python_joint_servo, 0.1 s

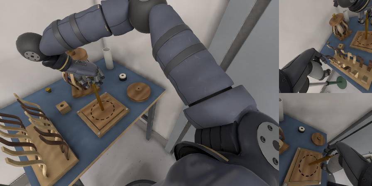R joints 115 12 -116 82 -75 109 -21, 531 -125 216, 0 0 -100, -15 -99 0, 25, tips 15 27 124, 24 66 125, 6 67 125, -10 41 66, -22 39 59. L joints 90 59 -60 119 80 -87 39, 490 211 310, 0 0 -100, -95 33 0, 11, tips 15 -29 124, 15 -65 125, 6 -44 74, -10 -40 66, -22 -39 60. Torso joints 659. Base. Camera 113 -49 570, 53 -42 -73, -62 -79 0
right.servo_j([2.002, 0.206, -2.033, 1.440, -1.308, 1.897, -0.360])
right.gripper.move(0.025)
right.move_thumb(0.015, 0.027, 0.124)
right.move_index(0.024, 0.066, 0.125)
right.move_middle(0.006, 0.067, 0.125)
right.move_ring(-0.010, 0.041, 0.066)
right.move_little(-0.022, 0.039, 0.059)
left.servo_j([1.563, 1.032, -1.053, 2.083, 1.397, -1.525, 0.688])
left.gripper.move(0.011)
left.move_thumb(0.015, -0.029, 0.124)
left.move_index(0.015, -0.065, 0.125)
left.move_middle(0.006, -0.044, 0.074)
left.move_ring(-0.010, -0.040, 0.066)
left.move_little(-0.022, -0.039, 0.060)
torso.move(0.659)
base.move(0.000, 0.000, 0.000)

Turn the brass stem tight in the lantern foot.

right.servo_j([2.100, 0.269, -2.085, 1.671, -1.478, 1.708, -0.668])
right.move_middle(0.007, 0.067, 0.125)
right.move_little(-0.021, 0.039, 0.059)
left.servo_j([1.564, 1.031, -1.053, 2.084, 1.396, -1.526, 0.690])
left.move_index(0.015, -0.066, 0.125)
left.move_little(-0.021, -0.039, 0.060)
